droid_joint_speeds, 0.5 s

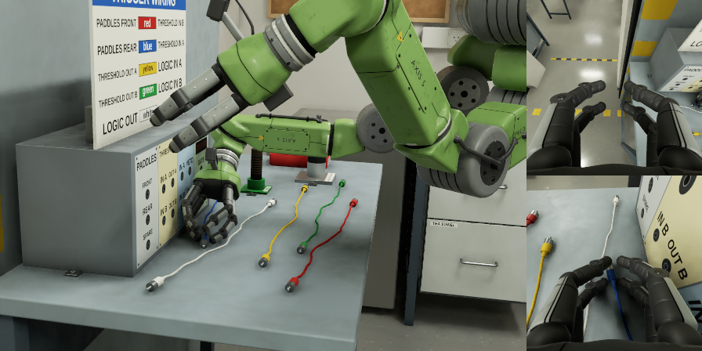R joints -7 14 36 42 83 -103 39, 582 58 907, 2 78 -63, 100 -2 1, 5, tips 18 -10 147, 18 11 147, -18 13 146, -18 -17 146. L joints 52 -19 82 75 80 -120 99, 490 469 1174, 79 0 -61, 0 -100 0, 25, tips 18 21 146, 18 -20 146, -18 -20 146, -18 20 146. Torso joints 745. Base. Camera 239 1187 1300, 20 -95 -23, -98 -21 3

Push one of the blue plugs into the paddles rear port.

[0.00, 0.00, 0.00, 0.00, 0.00, 0.00, 0.00, 1.00, 0.000, 0.015, -0.005, 0.000, -0.019, -0.006, 0.000, -0.015, -0.005, 0.000, 0.014, -0.005, 0.00, 0.00, 0.00, 0.00, 0.00, 0.00, 0.00, 0.80, 0.000, 0.000, 0.000, 0.000, 0.000, 0.000, 0.000, 0.000, 0.000, 0.000, 0.000, 0.000, 0.000, 0.000, 0.000, 0.000]
